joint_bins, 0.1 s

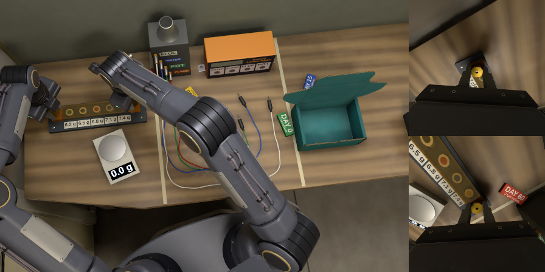R joints -33 65 -13 61 -7 64 161, 565 51 886, 1 0 -100, 75 -66 0, 25. L joints 19 55 29 63 -46 72 -116, 610 276 886, 0 0 -100, 75 -66 0, 26. Torso joints 502. Base. Camera 109 -14 1965, 26 -9 -96, -32 -95 0

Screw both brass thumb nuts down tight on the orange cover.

128 128 128 127 128 128 128 81 128 128 128 128 128 128 127 95 128 128 128 128
